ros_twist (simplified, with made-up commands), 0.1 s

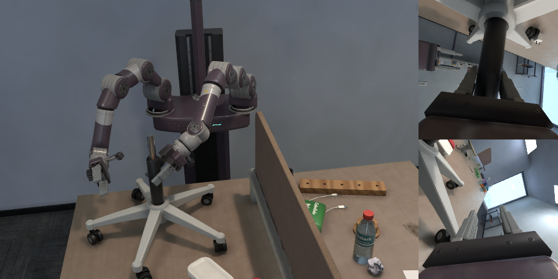R 636 -335 202, 97 25 0, 6 -20 98, 50. L 655 -144 245, 46 -72 -53, 85 53 2, 49. Base. Camera 2008 120 1146, -87 -4 -49, -2 100 -5

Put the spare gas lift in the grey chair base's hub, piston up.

right_twist: {linear: {x: 0.004, y: -0.001, z: -0.003}, angular: {x: 0.00, y: 0.00, z: 0.00}}
right_gripper: {position: 0.050}
left_twist: {linear: {x: 0.006, y: -0.001, z: -0.086}, angular: {x: 0.00, y: 0.00, z: 0.00}}
left_gripper: {position: 0.039}
cmd_vel: {linear: {x: 0.000, y: 0.000}, angular: {z: 0.00}}
